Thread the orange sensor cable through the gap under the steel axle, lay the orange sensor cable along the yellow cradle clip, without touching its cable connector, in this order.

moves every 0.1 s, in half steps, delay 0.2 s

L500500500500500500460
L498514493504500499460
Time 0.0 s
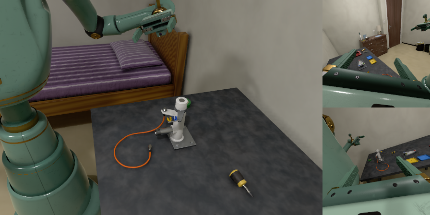C539 R383570338594506534534510406110e266571351 L494562417481506402410540520110e435578475

L493534481513500500460
L488558469521502500460
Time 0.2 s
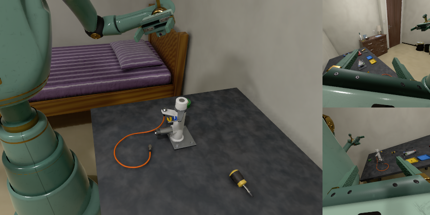C539 R383570338594506534534510406110e266571351 L494562417481507402410540520083e435578475

L485580460527502500467
L482594455534502499500e488504497
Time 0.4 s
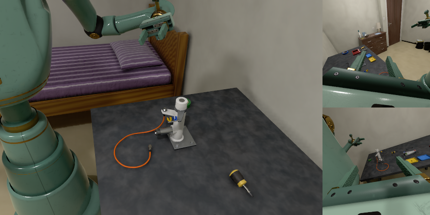C539 R383570338594506534534510406110e266571351 L493567415481512403410539522043e434578476

L481598453536502498500e490506493
L476598453537502496500e492506493
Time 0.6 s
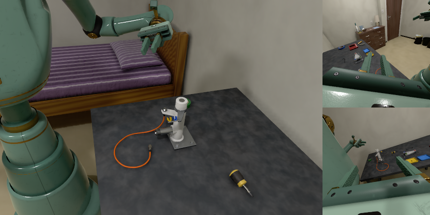C539 R383570338594506534534510406110e266571351 L491578409480525405411535528025e433578475

L474600455538502497500e492506493
L471594456538500499500
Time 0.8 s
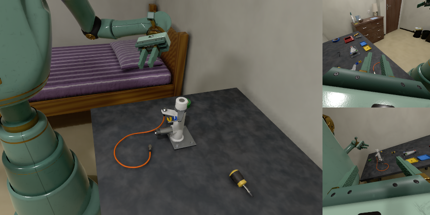C539 R383570338594506534534510406110e266571351 L489586405479534408411533532025e432579475

L469590457538500499500
L466584461538500497500
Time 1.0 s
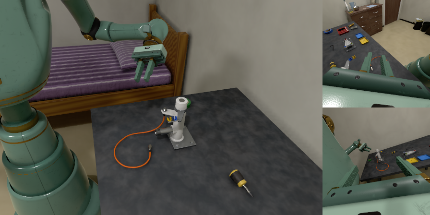C539 R383570338594506534534510406110e266571351 L485599399479549416412528538025e431580473

L465578464538500497500e500510487
L462572468538498497500e501512484
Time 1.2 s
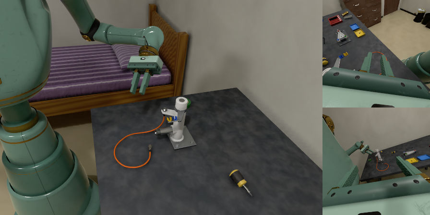C539 R383570338594506534534510406110e266571351 L483606395479558421412524541025e431580473

L459564471538498497500e502510486
L457556475537500494500e516502496
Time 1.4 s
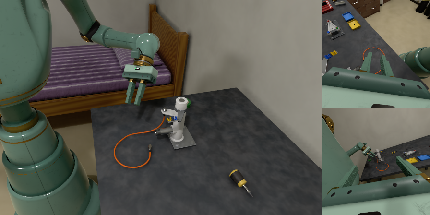C539 R383570338594506534534510406110e266571351 L478616391480571432412517544025e431582471

L456548481537500494500e534492506
L460554486537498496500e548488508
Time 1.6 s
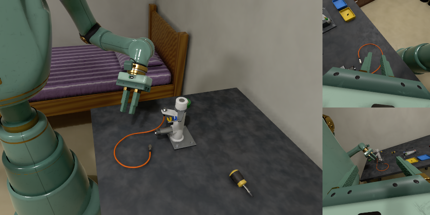C539 R383570338594506534534510406110e266571351 L473622388481579442412513546025e432582470

L469568493532498497500e552490501
L480582496528500498500e554494493
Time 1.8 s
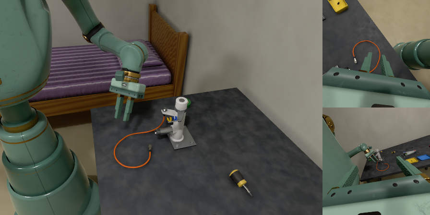C539 R383570338594506534534510406110e266571351 L470626387483585451412509547025e434582471

L490588497522500496500e556494485
L496580499518498497500e549496483
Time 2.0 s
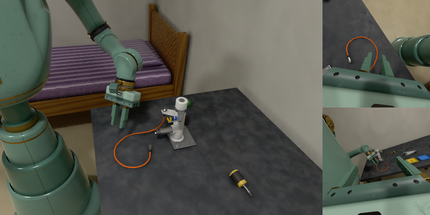C539 R383570338594506534534510406110e266571351 L467634386484590461412505547025e440581471

L498568501513498498500e539500482
L499542502509500498500e523502486
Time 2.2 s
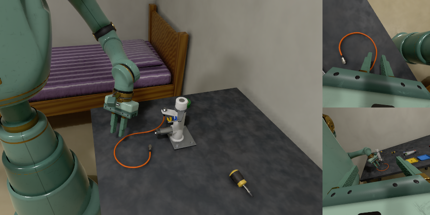C539 R383570338594506534534510406110e266571351 L466644385485593468412502548025e445580469

L500516500e511500493
hold
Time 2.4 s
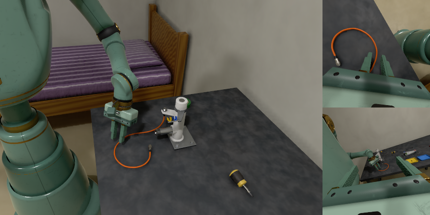C539 R383571338594506534534510406110e266571351 L466651386486595473412500547025e451580467

hold
hold
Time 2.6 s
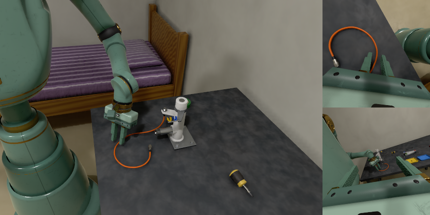C539 R383570338594506534534510406110e266571351 L466651385486595473412500547025e451580466

L500502500
L499506502e506498502
L499508502e512494501
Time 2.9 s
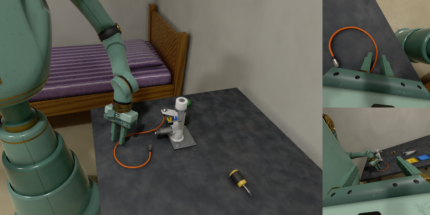C539 R383570338594506534534510406110e266571351 L466651385486595473412500547025e451580466

L501508502e512494501
L499508502e510494501
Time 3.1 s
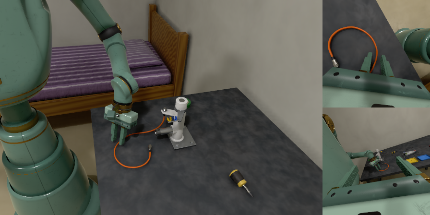C539 R383571338594506534534510406110e266571351 L466652386486595473412500547025e451580466

L499508502e510494501
L499508502e513494500
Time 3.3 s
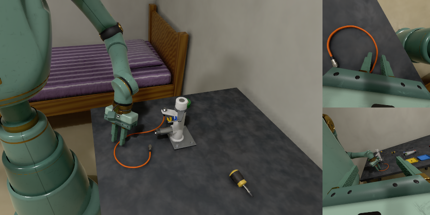C539 R383570338594506534534510406110e266571351 L466653386486595473412500547025e453579466

L499510502e513496500
L500510500e509498498
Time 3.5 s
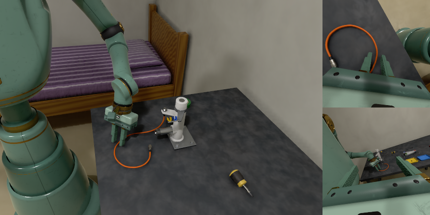C539 R383570338594506534534510406110e266571351 L466654386486595473412500547025e454579466

L500508500
R500500500 L500500500
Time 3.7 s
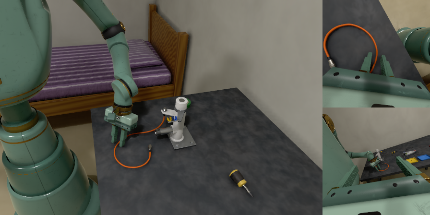C539 R383570338594506534534510406110e266571351 L466655386486595473412500547025e456578466

hold
hold
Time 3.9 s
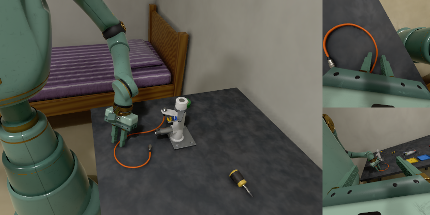C539 R383570338594506534534510406110e266571351 L466655386486595473412500547025e456578466

hold
hold
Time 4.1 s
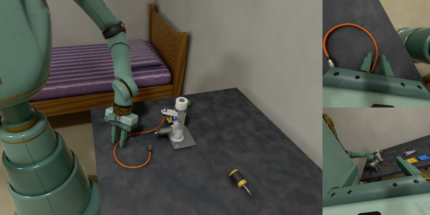C539 R383571338594506534534510406110e266571351 L466655386486595473412500547025e456578466

hold
hold
L500502500
hold
hold
L500502500500500500475
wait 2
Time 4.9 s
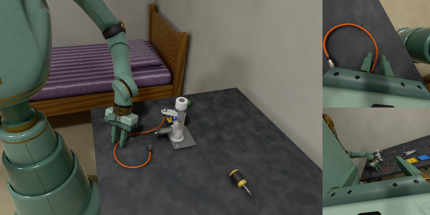C539 R383571338594506534534510406110e266571351 L466655386486595473412500547025e456578467

hold
hold
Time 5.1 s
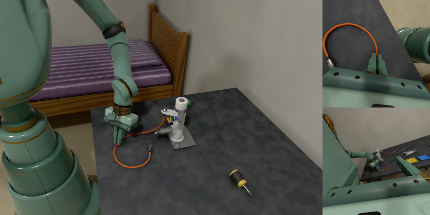C539 R383571339594506534534510406110e266571351 L466655386485595473412500547003e456578466

hold
L503482488
L505462476498498499500
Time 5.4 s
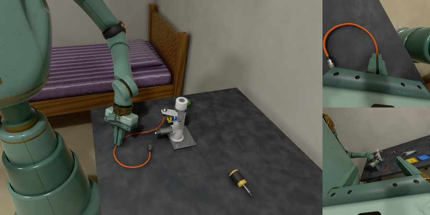C539 R383571339594506534534510406110e266571351 L466655386485595473412500547003e456578466

L511460455497492495500e527498481
L519472437496486493500e536504465
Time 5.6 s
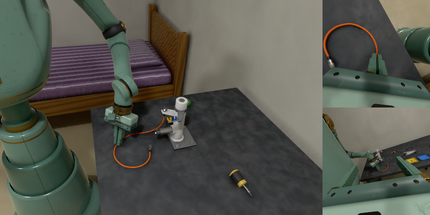C539 R383571339594506534534510406110e266571351 L466654386486595473412500547003e456578466

L527484423495480490500e555498447
L539492418495474488500e582480435
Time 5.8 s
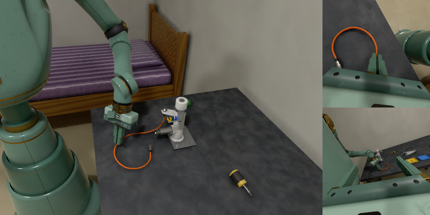C539 R383571338594506534534510406110e266571351 L467650381488595472411502545003e459577465

L555496427497472491500e583472433
L569496435498470493500e567476434
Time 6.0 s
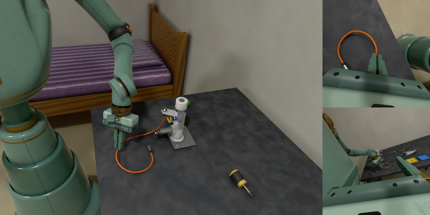C539 R383570338594506534534510406110e266571351 L470648371495595469407507537003e469576456

L574498447500470494500e540488441
L579498450500468494500e520498446
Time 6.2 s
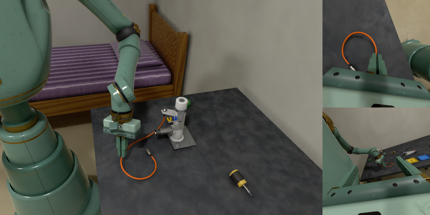C539 R383571338594506534534510406110e266571351 L477648364501595469404510527003e476574449

L583498458499470496500
L587498467501472496500
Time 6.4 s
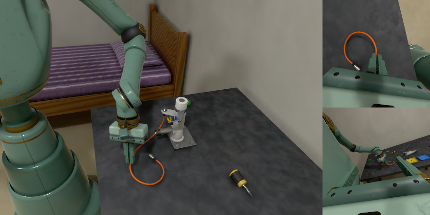C539 R383571338594506534534510406110e266571351 L482648359505595469402511519003e478573445

L588498476502474494500e521488456
L591498483502476494500e535470458
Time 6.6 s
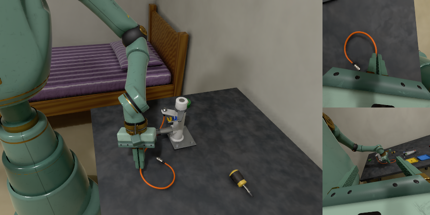C539 R383571338594506534534510406110e266571351 L493648354511595470401513505003e479574438

L594494492502476494500e539464461
L592490500503476497500e527472466
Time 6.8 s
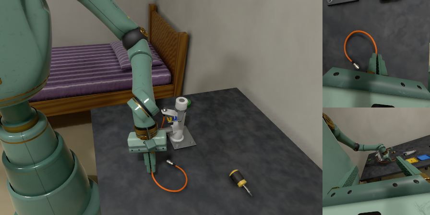C539 R383571338594506534534510406110e266571351 L503648351515595472401515496003e483571433

L586476507502476499500e524474476
L572460511502480499500e529466488
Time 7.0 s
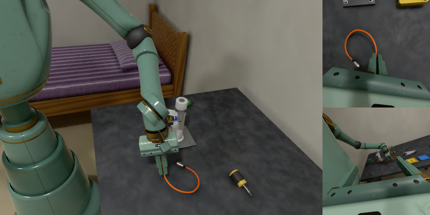C539 R383571338594506534534510406110e266571351 L512647351519595475402516487003e486568429

L541438516504488499500e535456510
L509420519
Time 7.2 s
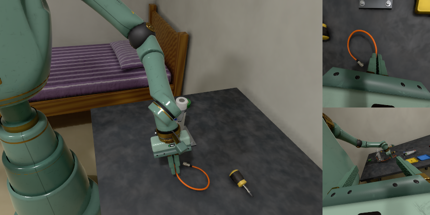C539 R383571338594506534534510406110e266571351 L521645351521595477404517479003e489565428

L479416523499502502500
L461422526496506505500
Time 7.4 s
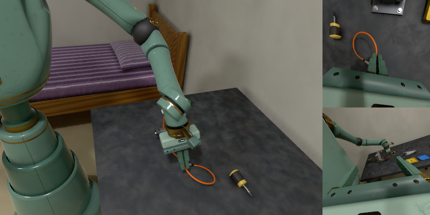C539 R383571338594506534534510406110e266571351 L524640352522595479404517477003e490562429

L449430531494510507500
L444436535494512507500
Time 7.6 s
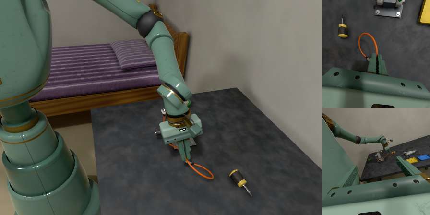C539 R383571338594506534534510406110e266571351 L522629355522595478404517477003e495555436

L438442540494516507500
L439452544494516507500
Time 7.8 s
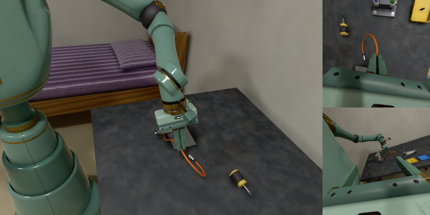C539 R383571338594506534534510406110e266571351 L517622359519595475403515480003e496549443

L448460549494514507500
L461468553496512505500
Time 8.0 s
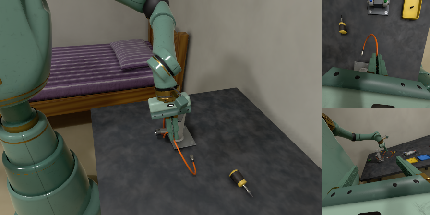C539 R383571338594506534534510406110e266571351 L512618362517595473402513483003e497546446

L482474553496512505500
L502480551497510503500
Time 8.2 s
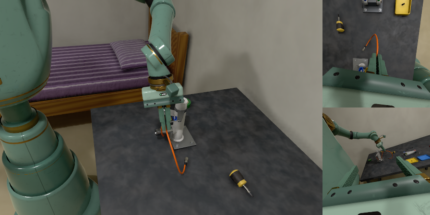C539 R383571338594506534534510406110e266571351 L506613369514594470401511489003e498533454

L520488539
L529492527
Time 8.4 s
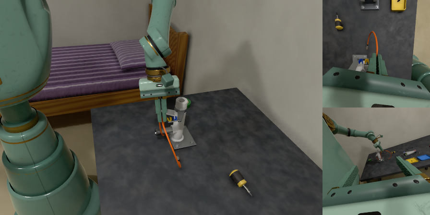C539 R383571338594506534534510406110e266571351 L505611373512594469401510492003e499528456

L523496515
hold
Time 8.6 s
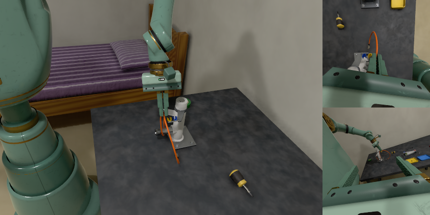C539 R383571338594506534534510406110e266571351 L508610378510594468401509494003e499518457

hold
hold
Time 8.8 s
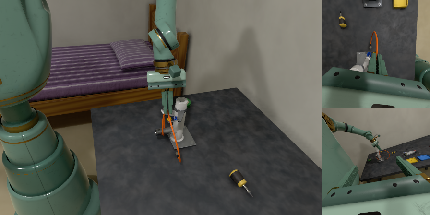C539 R383571338594506534534510406110e266571351 L510609379510594468401509493003e499517457

L500498500
L501498498
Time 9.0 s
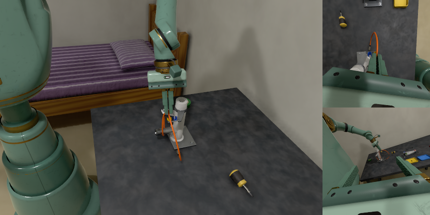C539 R383571338594506534534510406110e266571351 L510609379510594468401509494003e499517457

L506500487
L511502476
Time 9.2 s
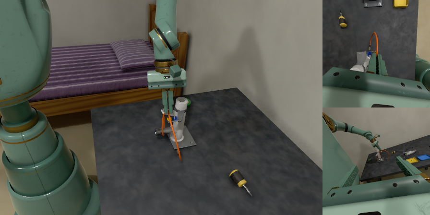C539 R383571338594506534534510406110e266571351 L510609379510594468401509494003e499517457

L514506475502496501500
L511508476500494500500
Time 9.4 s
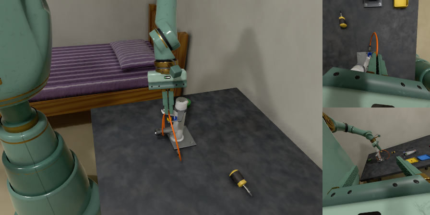C539 R383571338594506534534510406110e266571351 L510609378510594468401509494003e499519457

L506512479500492500500
L505514483499492502500
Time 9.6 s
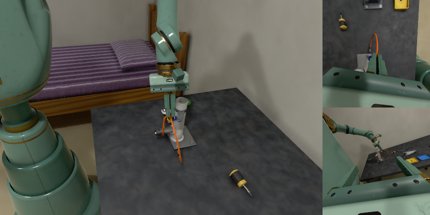C539 R383571338594506534534510406110e266571351 L512610375510594468401508493003e499524456

L504516487499492502500
L504516487499494502500
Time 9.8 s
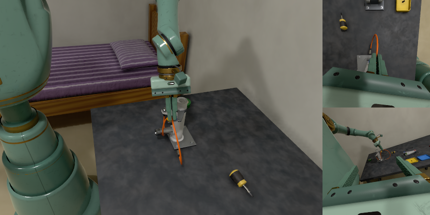C539 R383571338594506534534510406110e266571351 L512611373511594469401508490003e499529455

L503514490
hold
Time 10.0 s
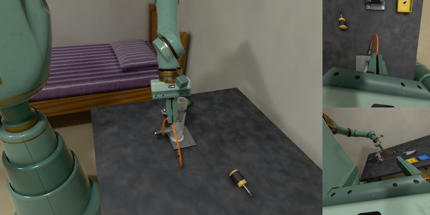C539 R383570339594506534534509406110e266571351 L513613372511594469401507487003e498532455

hold
hold
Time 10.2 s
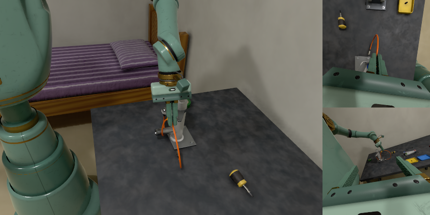C539 R383571339594506534534510406110e266571351 L513614371510595470401506486003e498535454

hold
hold
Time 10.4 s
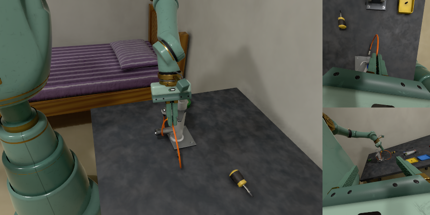C539 R383571339594506534534509406110e266571351 L513614371511595470401507486003e498535454

hold
L500500500500500500500
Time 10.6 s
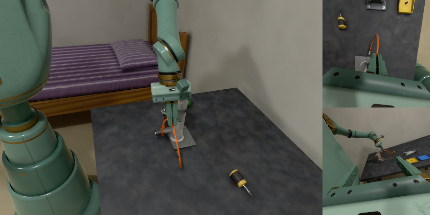C539 R383571339594506534534510406110e266571351 L513614371510595470401506486003e498535454

hold
hold
L501500498
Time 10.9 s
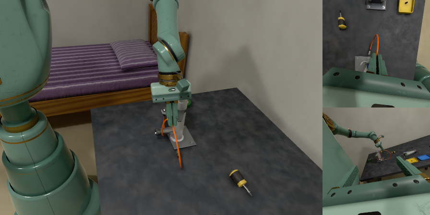C539 R383571339594506534534510406110e266571351 L513614371510595470401507486003e498535454

L500498500500500500500
hold
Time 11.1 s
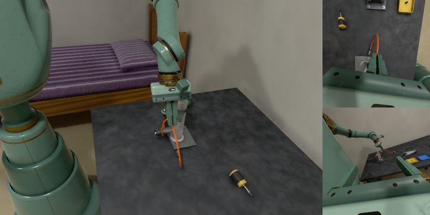C539 R383571338594506534534510406110e266571351 L513614371510595470401506486003e498535454

hold
hold
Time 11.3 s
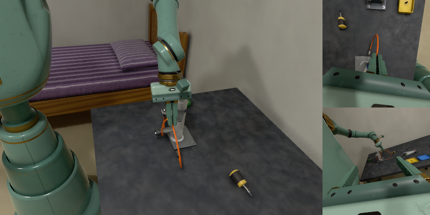C539 R383571339594506534534510406110e266571351 L513614371510595470401506486003e498534454

L500498500
hold
